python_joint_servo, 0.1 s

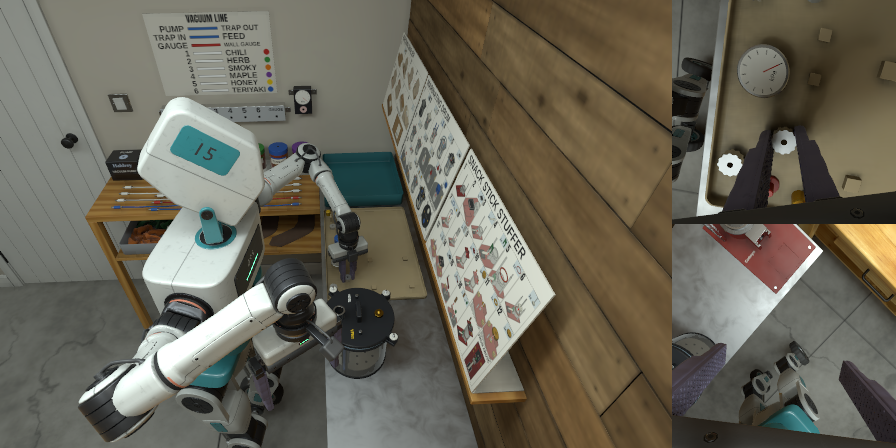R joints 162 50 -126 89 -49 115 -101, 359 -338 1294, 0 0 -100, -72 -70 0, 128. L joints 93 66 -111 121 -99 74 -3, 368 291 873, 0 0 -100, 86 52 0, 25. Torso joints 395. Base. Camera 481 -702 1997, -11 75 -66, 99 15 -1
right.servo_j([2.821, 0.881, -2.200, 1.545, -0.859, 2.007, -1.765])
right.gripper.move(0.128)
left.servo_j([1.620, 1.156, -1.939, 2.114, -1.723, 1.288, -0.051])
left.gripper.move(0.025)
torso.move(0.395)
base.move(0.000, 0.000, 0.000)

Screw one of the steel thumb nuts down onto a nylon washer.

left.servo_j([1.682, 1.159, -1.883, 2.147, -1.648, 1.372, -0.006])
left.gripper.move(0.000)
